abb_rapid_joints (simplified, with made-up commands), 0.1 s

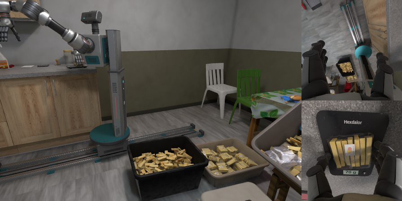R joints 110 64 -109 124 -83 85 108, 396 -289 959, 0 0 -100, -64 77 0, 109, tips 0 -65 145, 23 63 147, 0 62 147, -23 62 147. L joints 140 39 -121 86 126 -97 129, 591 339 1214, 0 0 -100, 0 -100 0, 126, tips 0 76 145, 23 -74 147, 0 -74 147, -23 -74 147. Torso joints 646. Base. Camera -562 1682 1205, 6 -94 -33, -100 -6 0
T_ROB_R: MoveAbsJ [109.9,64.5,-108.7,124.0,-83.3,85.1,108.2], v10, fine, tool0;
T_ROB_R: g_MoveTo 109.1;
T_ROB_R: Set_thumb [0.0,-64.6,145.0];
T_ROB_R: Set_index [23.0,62.8,146.9];
T_ROB_R: Set_middle [0.0,62.1,146.8];
T_ROB_R: Set_ring [-23.0,62.0,146.7];
T_ROB_L: MoveAbsJ [139.8,38.7,-120.9,85.8,126.4,-97.0,128.9], v10, fine, tool0;
T_ROB_L: g_MoveTo 126.1;
T_ROB_L: Set_thumb [0.0,75.7,144.9];
T_ROB_L: Set_index [23.0,-74.0,146.6];
T_ROB_L: Set_middle [0.0,-74.0,146.6];
T_ROB_L: Set_ring [-23.0,-74.0,146.6];
Set_torso [646.1];
Set_base [0.0,0.0,0.0];

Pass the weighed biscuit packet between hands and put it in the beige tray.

T_ROB_R: MoveAbsJ [108.9,64.5,-109.0,124.1,-84.5,84.1,108.3], v80, fine, tool0;
T_ROB_R: g_MoveTo 103.2;
T_ROB_R: Set_thumb [0.0,-62.1,145.0];
T_ROB_R: Set_index [23.0,58.7,146.9];
T_ROB_R: Set_middle [0.0,57.6,146.8];
T_ROB_R: Set_ring [-23.0,57.0,146.7];
